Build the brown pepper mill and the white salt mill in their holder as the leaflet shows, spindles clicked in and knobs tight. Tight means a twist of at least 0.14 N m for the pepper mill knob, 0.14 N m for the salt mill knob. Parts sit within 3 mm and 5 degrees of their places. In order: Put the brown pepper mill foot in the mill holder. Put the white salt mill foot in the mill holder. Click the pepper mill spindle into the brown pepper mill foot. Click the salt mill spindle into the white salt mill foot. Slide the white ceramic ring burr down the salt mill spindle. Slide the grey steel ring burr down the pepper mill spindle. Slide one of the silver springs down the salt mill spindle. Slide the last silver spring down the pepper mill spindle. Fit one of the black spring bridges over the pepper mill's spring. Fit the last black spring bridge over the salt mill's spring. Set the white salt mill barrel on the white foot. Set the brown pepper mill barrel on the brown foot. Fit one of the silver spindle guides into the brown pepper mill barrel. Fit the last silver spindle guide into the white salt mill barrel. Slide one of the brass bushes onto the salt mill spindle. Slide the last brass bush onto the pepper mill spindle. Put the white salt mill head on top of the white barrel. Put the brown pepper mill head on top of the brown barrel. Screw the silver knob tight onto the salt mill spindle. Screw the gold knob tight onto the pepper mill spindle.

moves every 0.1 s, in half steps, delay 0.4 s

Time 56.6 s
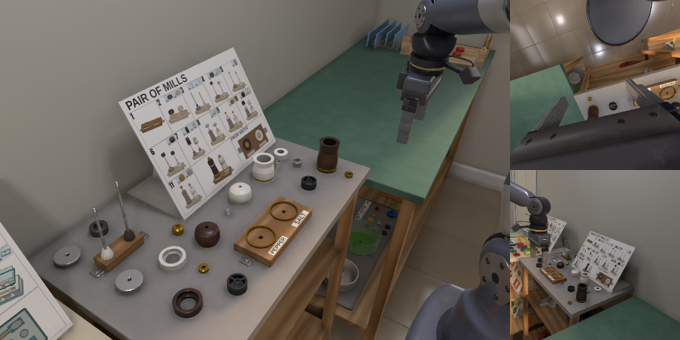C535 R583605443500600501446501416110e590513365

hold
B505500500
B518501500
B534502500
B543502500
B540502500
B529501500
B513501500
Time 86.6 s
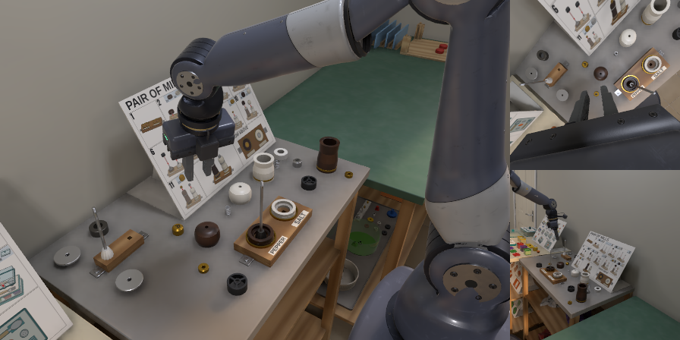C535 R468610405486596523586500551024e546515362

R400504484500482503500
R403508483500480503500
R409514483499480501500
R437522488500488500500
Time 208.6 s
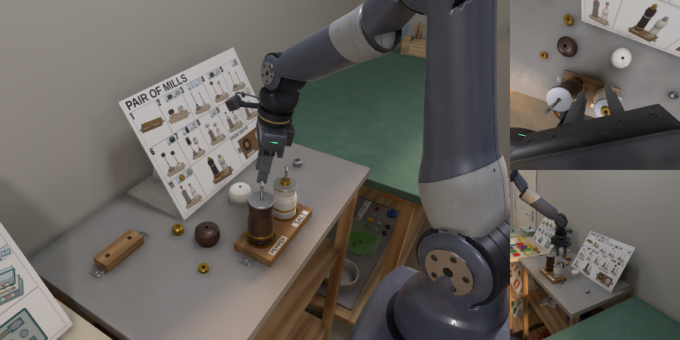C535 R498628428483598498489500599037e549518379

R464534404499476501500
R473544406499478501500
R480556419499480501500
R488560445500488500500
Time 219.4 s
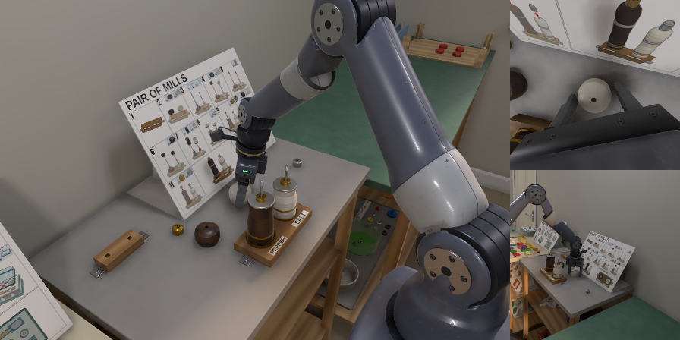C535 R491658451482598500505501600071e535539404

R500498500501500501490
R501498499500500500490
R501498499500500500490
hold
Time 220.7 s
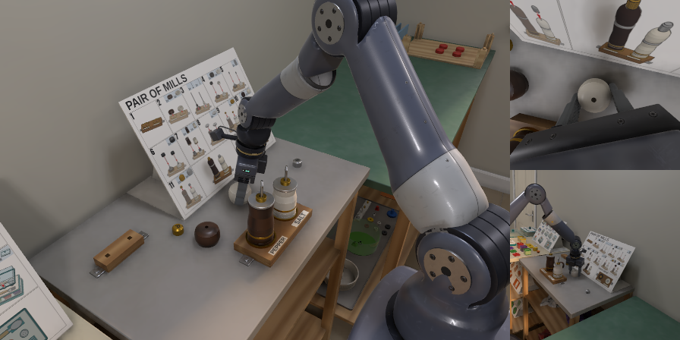C535 R491655451482598501505500600054e537535402

R575416490
R574420485
R574428468
R570440451
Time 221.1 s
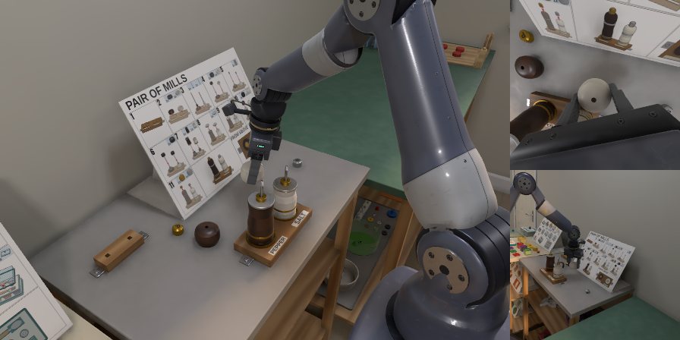C535 R502637450482598501505500600054e549524392

R553464446
R536482449
R517496473
R505500491
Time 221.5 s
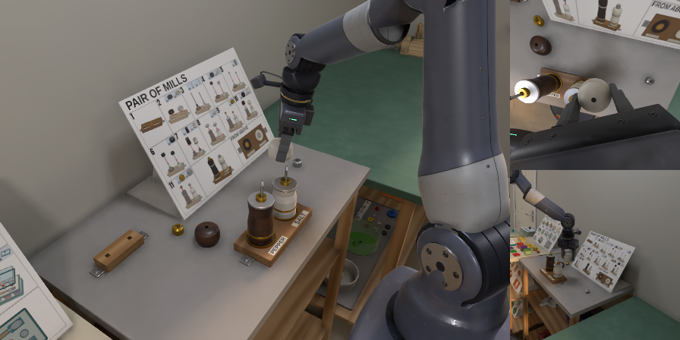C535 R518620444482598501505500600054e561515379

hold
hold
R500498500
hold
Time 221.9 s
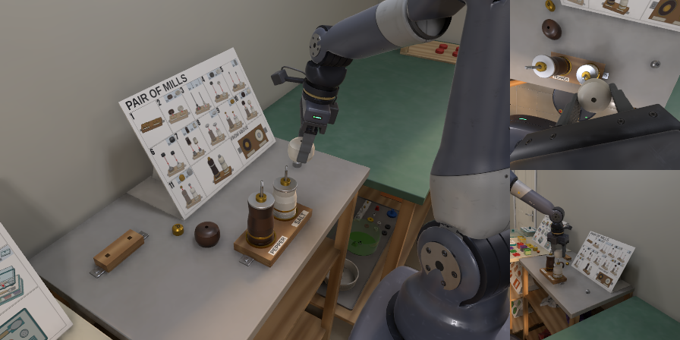C535 R525617436482598501505500600054e565513372

hold
hold
R500498500
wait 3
R489500495
R478502488
R470506483
R467510480
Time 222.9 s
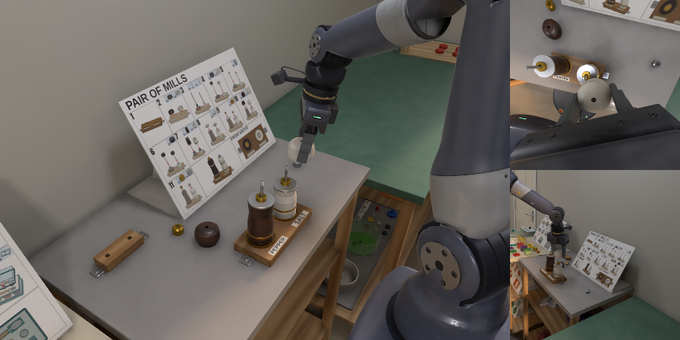C535 R525617436482598501505500600054e565513372

R477512487
R491514495
R499516499
R500516500
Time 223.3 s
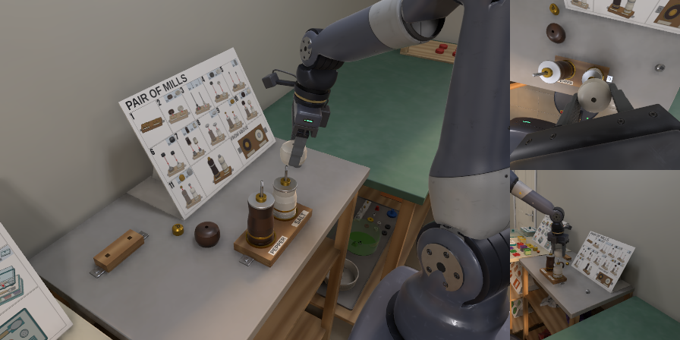C535 R520618433482598501505500600054e564513372

R500514500
R501512499
R501510499
R500506500
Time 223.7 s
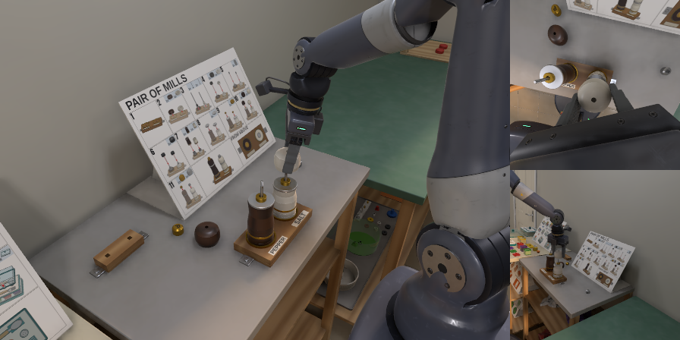C535 R517622432482598501505500600054e562514373

hold
R503500500
R503500500
hold
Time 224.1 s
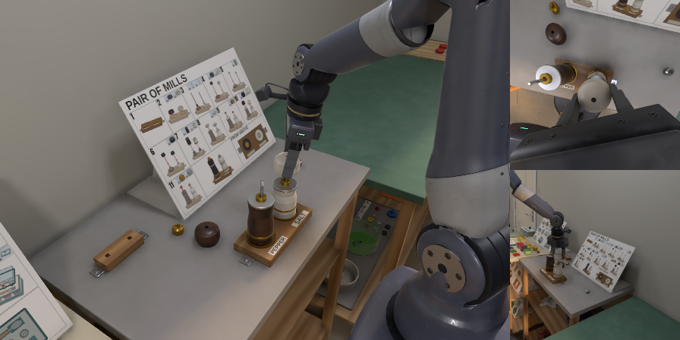C535 R517624432482598501505500600054e561514374

hold
hold
hold
R501500499
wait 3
R500512500
R500526500
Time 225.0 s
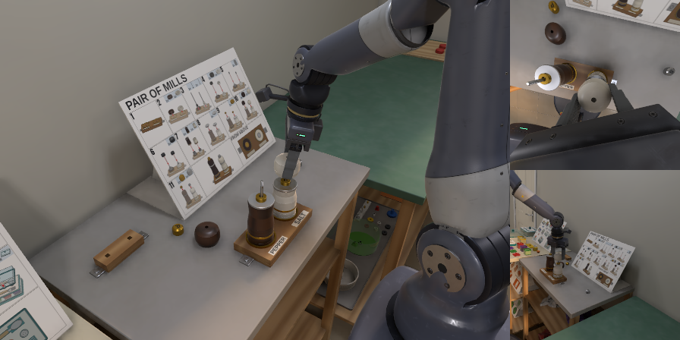C535 R517624432482598501505500600054e561514375

R501532499
R501528499
R500520500
R500514500
hold
R503502500
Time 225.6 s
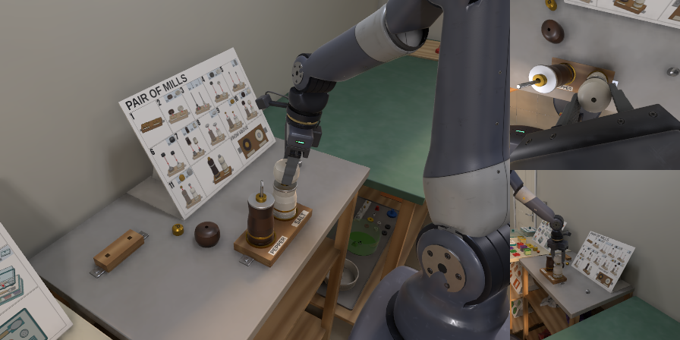C535 R517630432482598501505500600054e559515378

hold
hold
R501502499500500500514
hold
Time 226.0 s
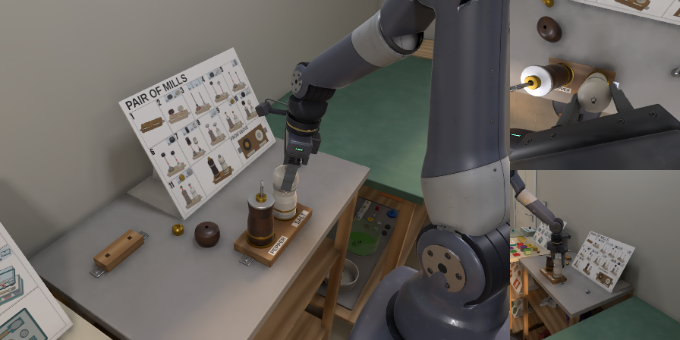C535 R517632432482598501505500600054e558516379

hold
hold
R500496500
R500488500
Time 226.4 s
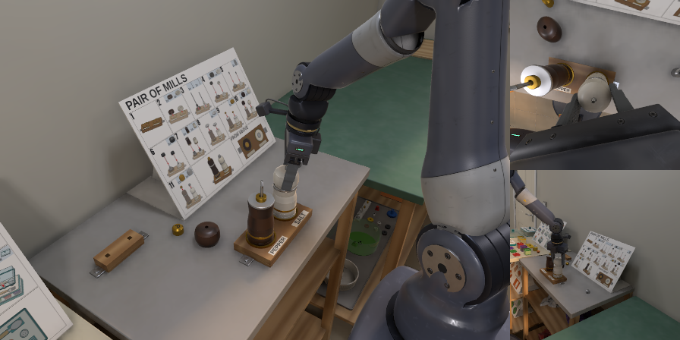C535 R517632432482598501505500600057e558516379

R501478499
R501454499
R494436500501498499503
R465446500501496499500
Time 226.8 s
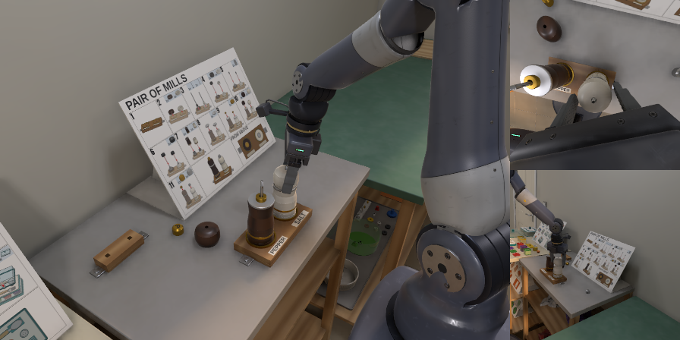C535 R517632432482598501505500600068e558516379

R431472498499492499500
R411502496499490499500
R408526490500490500500
R410538479501490501500
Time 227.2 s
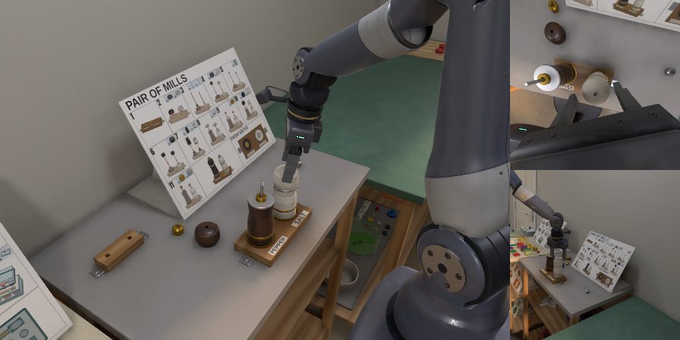C535 R516622432482598501504500600071e561514373

R415538468499490501500
R421538453499490501500
R429542444501490501500
R440552444501492501500
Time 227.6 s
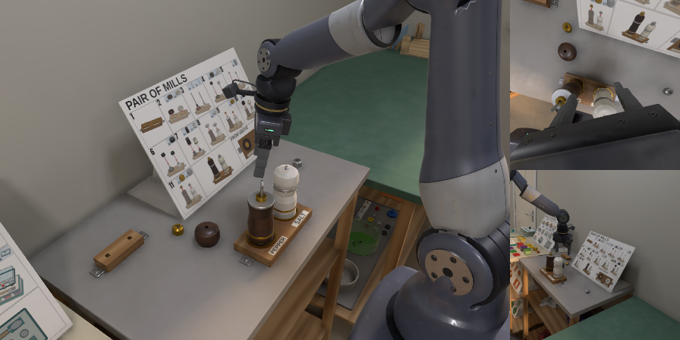C535 R497623431483599500497500600071e550518378

R452562452499494501500
R472560471499496501500
R490550488
R498526496
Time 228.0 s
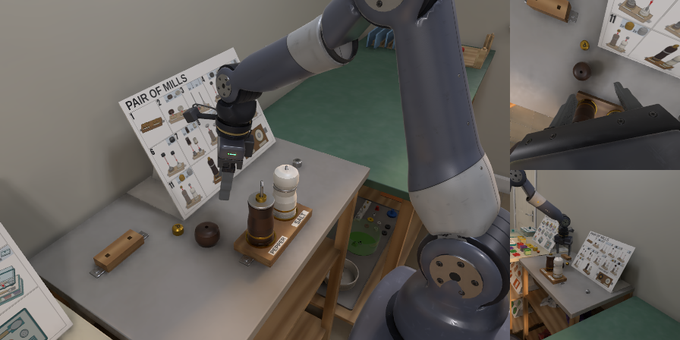C535 R480633420483599499489500599071e539522379

R501508499
hold
hold
R501498501
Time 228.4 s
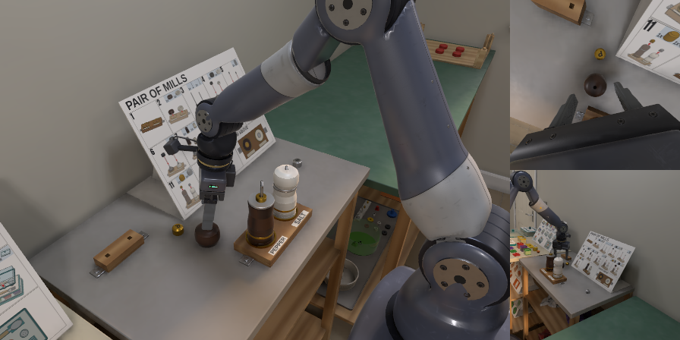C535 R475645415483599497487500599071e532527381

hold
R501504501
R501516499
R501530499
R500542500501498501500
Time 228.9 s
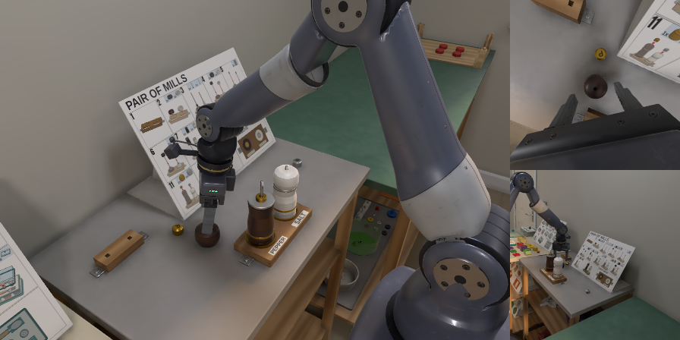C535 R474645415483599498487500599071e532527381

R500546500
R501540499
R503528500
R501518501
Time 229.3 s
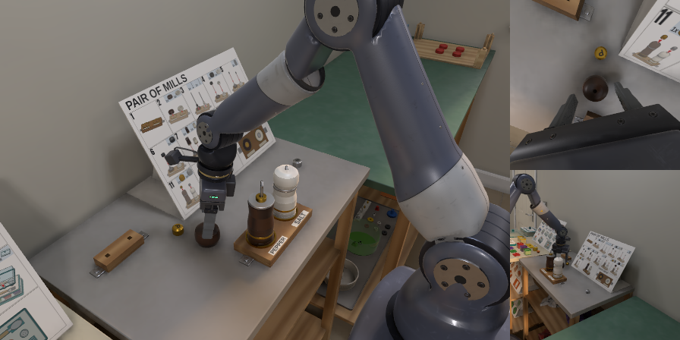C535 R474651415483598498487500599071e529529383

R501510501
hold
hold
R501498499500500500460
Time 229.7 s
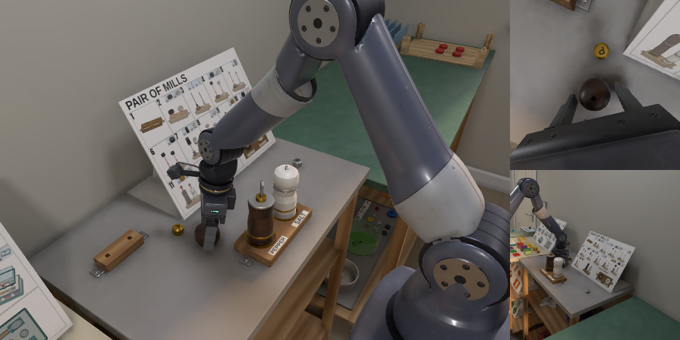C535 R474658415483598498486500599071e526533386

R501498499500500500460
R503498500500500500460
R503498500500500500460
R503498500500500500490
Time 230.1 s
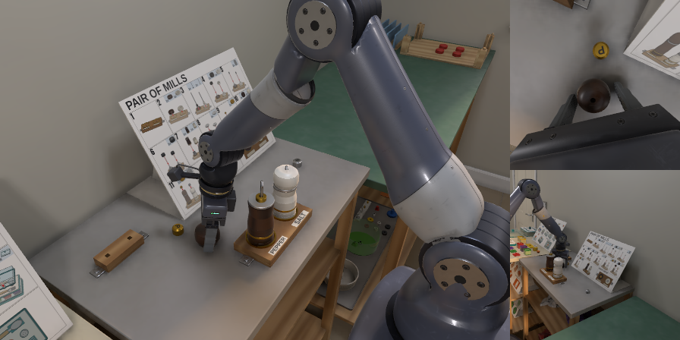C535 R474659415483598498486500599068e525533386

R500498500500500500490
R500498500500500500490
hold
hold
hold
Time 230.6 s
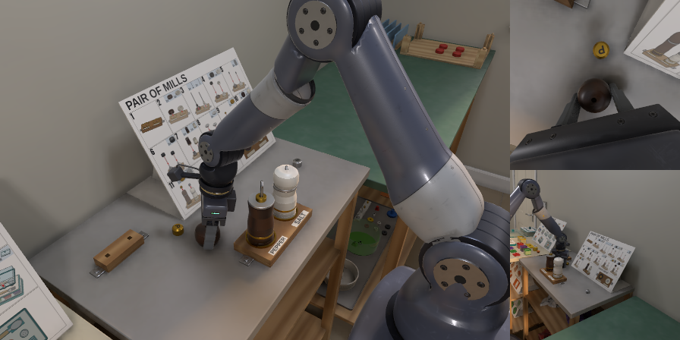C535 R474659415483598498486500599055e525533386

hold
R503476500
R503448500
R503420500
R503402497
R508392494
R518392487
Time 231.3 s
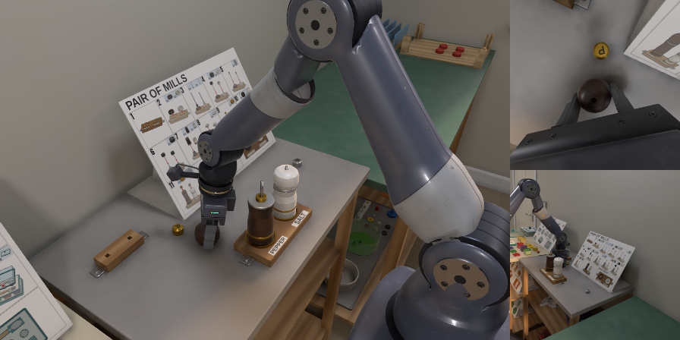C535 R474657415483599498486500599055e526532385

R535404475
R551414463
R568430454
R580446452
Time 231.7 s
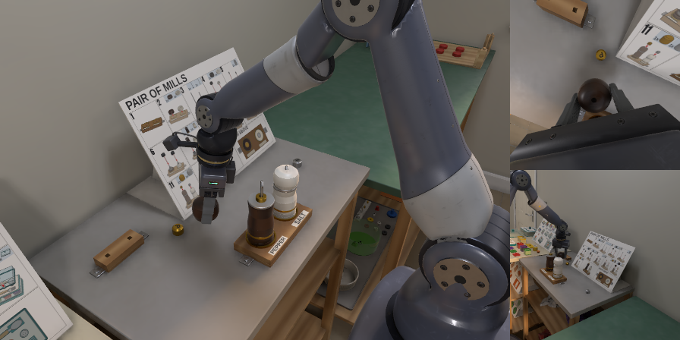C535 R475637414483598498486499599055e536523378

R591460464
R594468481
R579482500
R560492512
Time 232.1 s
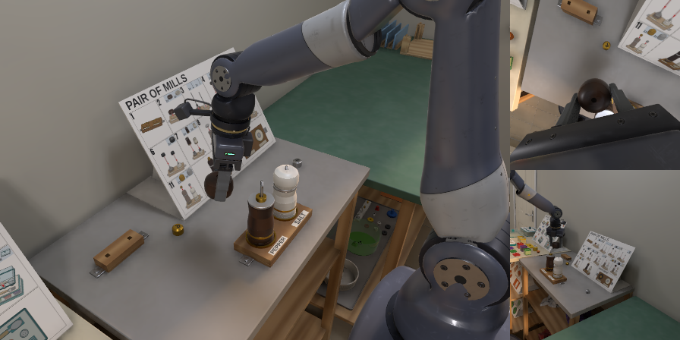C535 R487617406482598498486499599055e557512363

R531498510
R510500504
hold
hold
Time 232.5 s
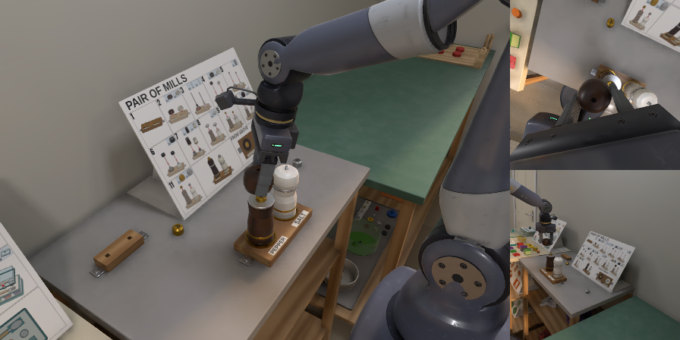C535 R504611402482598498486499599055e569510356

hold
hold
R500500503
hold
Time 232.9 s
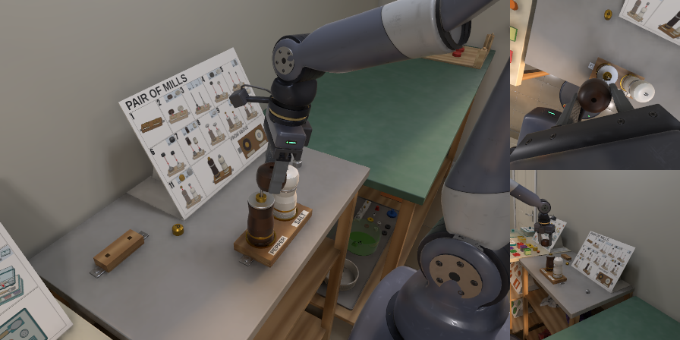C535 R508611404483599498486500599055e570510355

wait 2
R495498511
R489500523
R484506532
R481510535
R488514524
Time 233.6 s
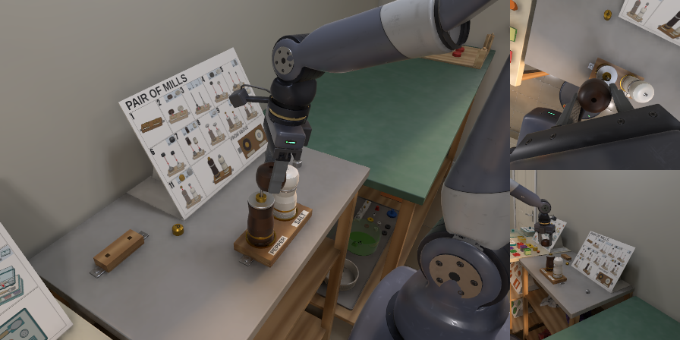C535 R508611404483599498486500599055e570510355

R496514510
R500514503
R501514499
R501514499
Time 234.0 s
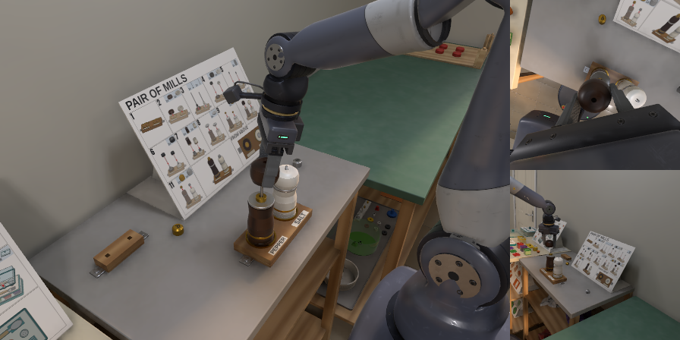C535 R504613411483599498486500599055e564511361

R500514500
R501510501
R501506501
hold
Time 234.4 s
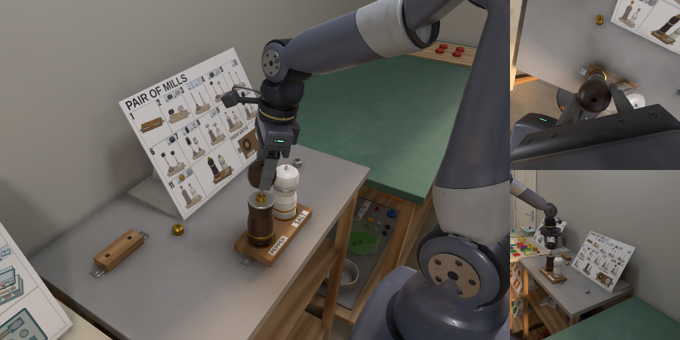C535 R504616411483599498486500599055e563511363

R501502499
R501500499
hold
hold
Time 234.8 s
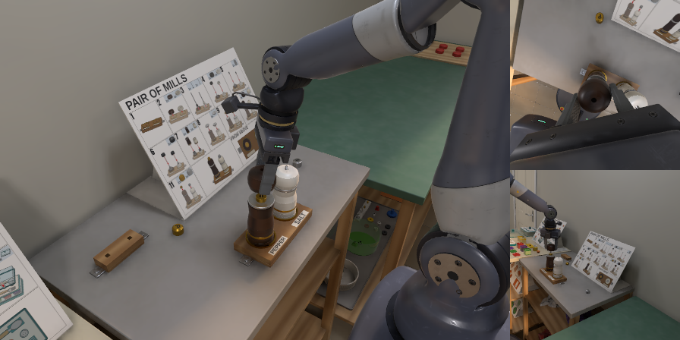C535 R504618411483599498486500599055e562512364

hold
R501512501
R501526501
R501530499
R501528499
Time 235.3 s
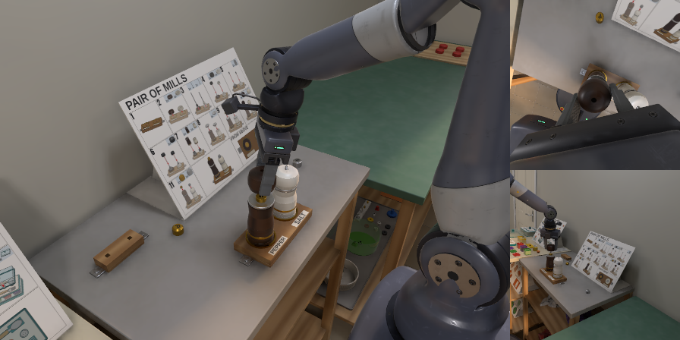C535 R504618411483599498486500599055e562512364

R500522500
R501516501
hold
hold
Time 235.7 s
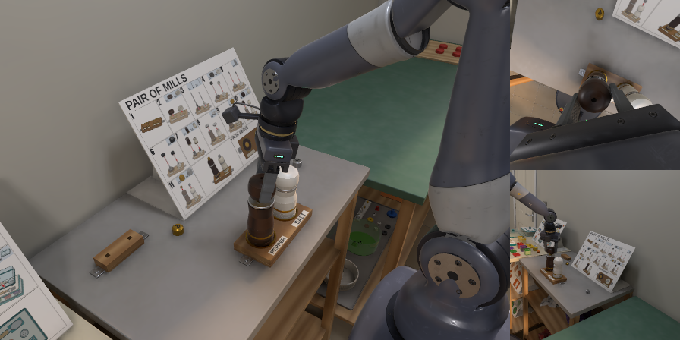C535 R504624411483599498486500599055e559513366

hold
hold
hold
R501498499
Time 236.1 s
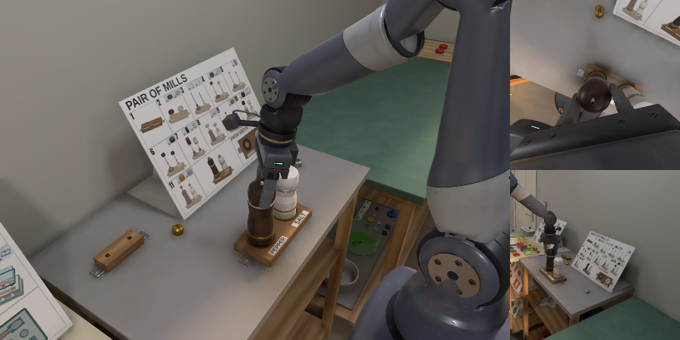C535 R504627411483599498486500599055e558513367

hold
hold
hold
R501500499500500500513
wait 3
R500494500
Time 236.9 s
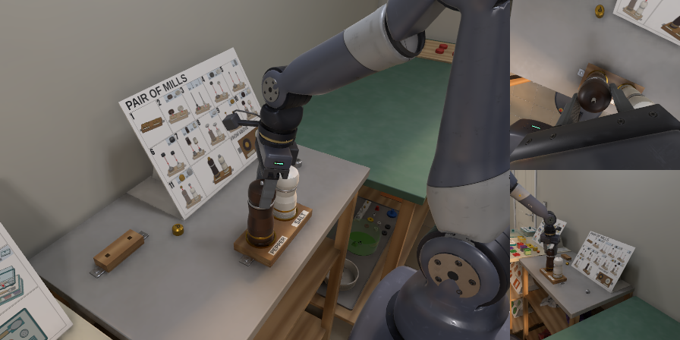C535 R504626411483599498486500599055e558513367

R501484501
R501464501
R501438501
R515428516500502500472
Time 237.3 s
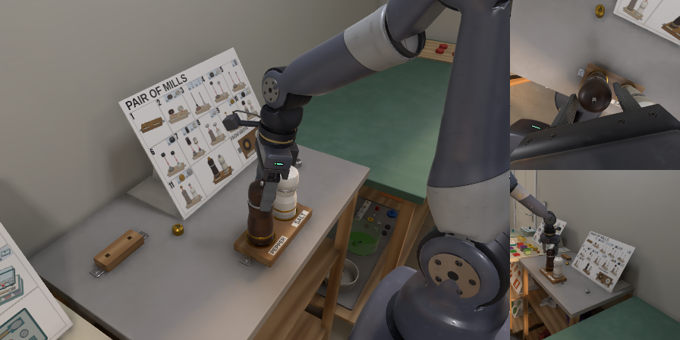C535 R504626411483599498486500599068e559513367

R538438541500506497500
R552462565500510494500
R558490579500512494500
R555516587500514494500
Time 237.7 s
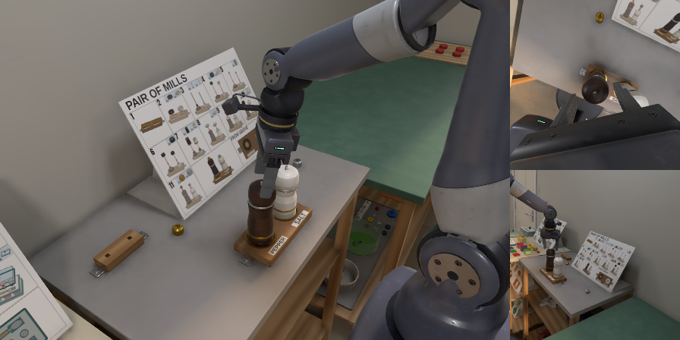C535 R505615412483599498487500599066e564511362

R544532590501512493500
R530542591501512493500
R523550593501512493500
R520554593501512493500
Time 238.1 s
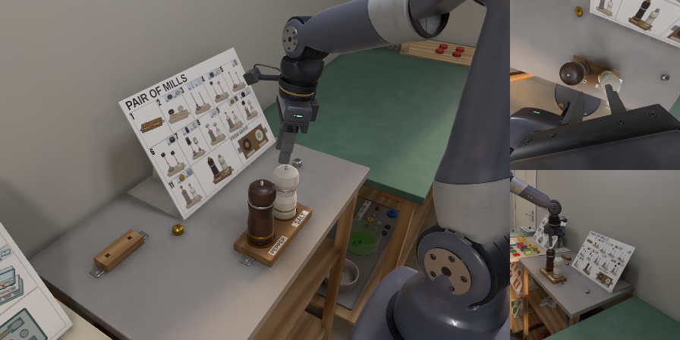C535 R517611428486599499496500600040e564512367

R517556590500512494500
R514556590500512494500
R514554590500512494500
R516554589503510494500
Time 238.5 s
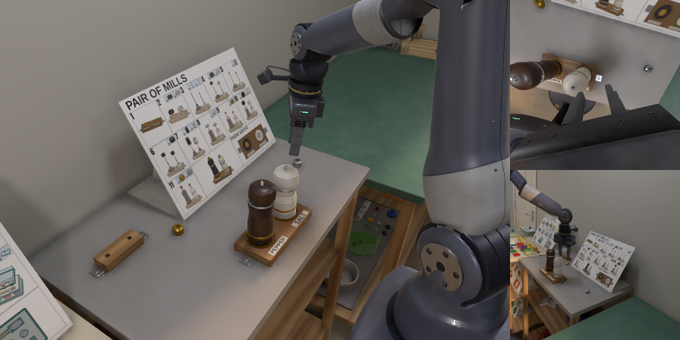C535 R522620446491600500503500600040e560516379

R517554590503510494500
R514556587500512494500
R514560584500512494500
R512560566501508496500
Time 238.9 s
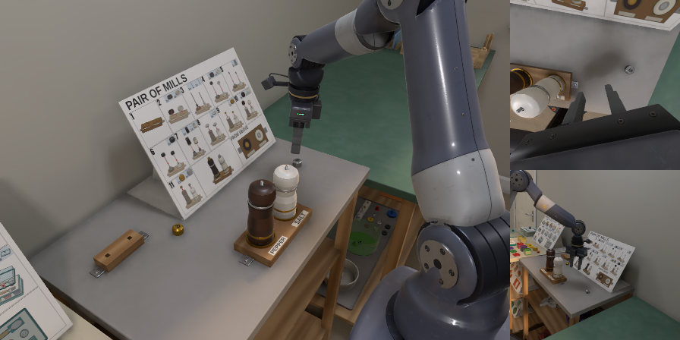C535 R526633468495600500513501599040e554528402

R508552541501506499500
R504536520
R502516507
hold
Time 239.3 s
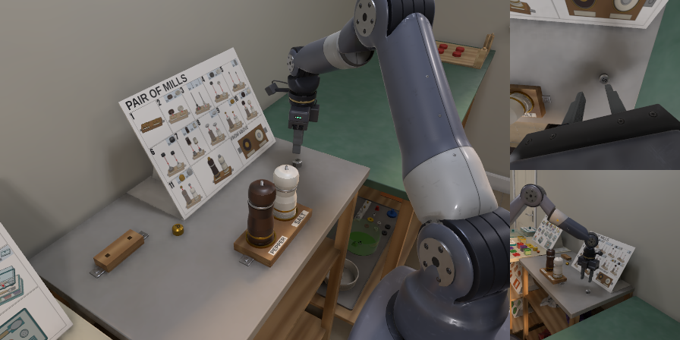C535 R529644484499600499520501598040e552540414

hold
hold
hold
R500498497
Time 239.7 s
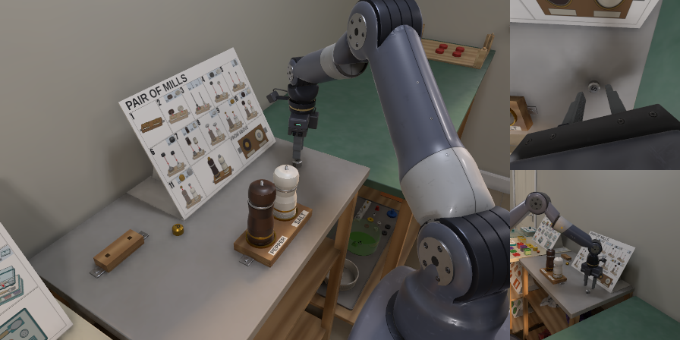C535 R529650488499600500522501598040e552547420

hold
R500498497
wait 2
R501512496
R503526494501500499500
R503536494
R501536499
R501526499
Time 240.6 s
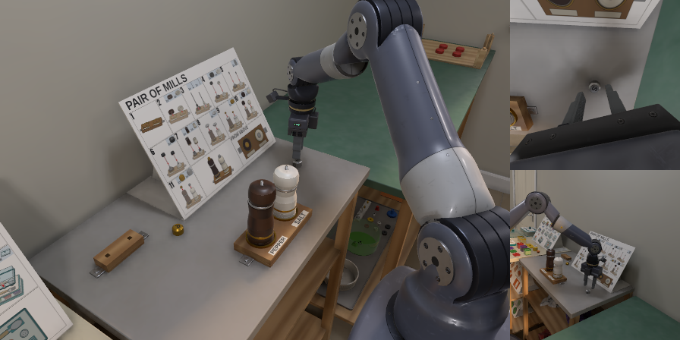C535 R529650488499600500522500598040e551547420

R501516499
hold
hold
R500498500500500500460
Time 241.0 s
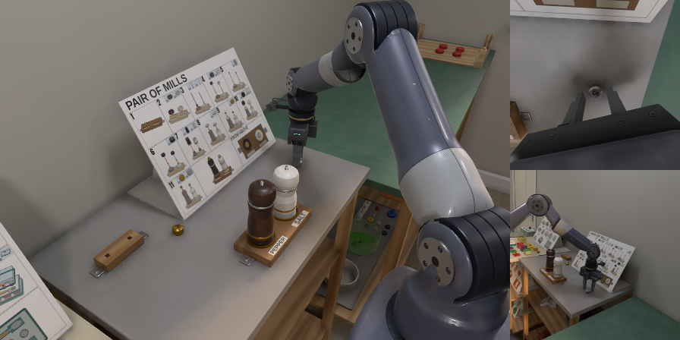C535 R530658488500600500522500598040e550550422

hold
hold
hold
hold
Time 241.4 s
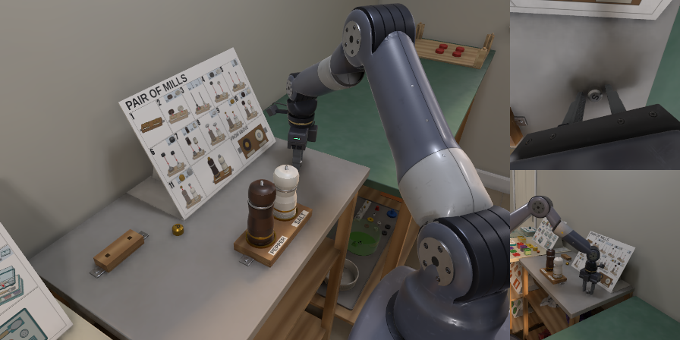C535 R530660487500600500522500598039e550551423

hold
R500474494500494500500
R498448490500486500500
R495426476500460500500
R490418461500432500500
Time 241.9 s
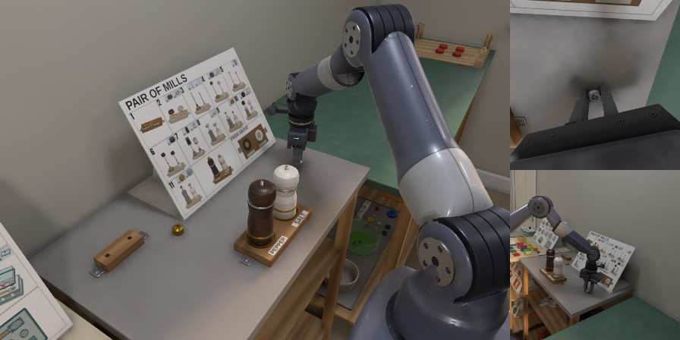C535 R530660488500600500522500598024e550551423

R486418451500414500500
R487430450499410499500
R488436448497410500500
R485438448499410501500
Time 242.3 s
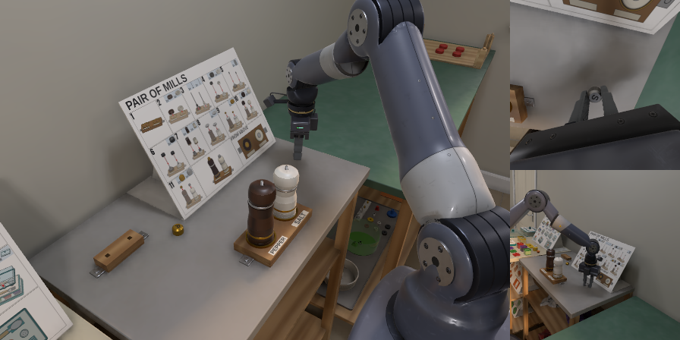C535 R528646483500600501492499600024e551541415

R485438448499408501500
R485442448499408499500
R487452450499408499500
R487462450499410501500
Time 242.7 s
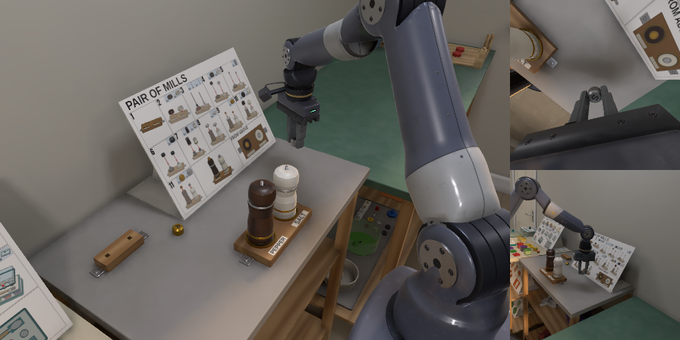C535 R525631472500600501432500573024e553530404

R487472450499410501500
R488480448499408499500
R487490450499408499500
R487496450499408501500
